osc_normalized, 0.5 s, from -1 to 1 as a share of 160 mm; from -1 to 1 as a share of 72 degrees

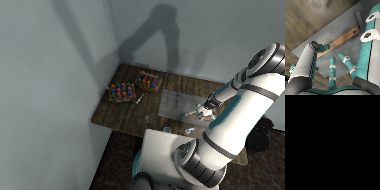R 430 -165 65, 0 1 -100, 100 0 0, 32, tips 0 -24 147, 113 -37 129, 14 19 147, -14 20 146, -113 -36 129. Base. Camera 9 199 923, 51 10 -86, 20 -98 0

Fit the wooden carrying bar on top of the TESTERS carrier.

[-0.002, -0.005, -0.010, 0.000, 0.000, 0.000, 0.59, 0.000, 0.000, 0.000, 0.000, 0.000, 0.000, 0.000, 0.000, 0.000, 0.000, 0.000, 0.000, 0.000, 0.000, 0.000, 0.000, 0.000, 0.000]
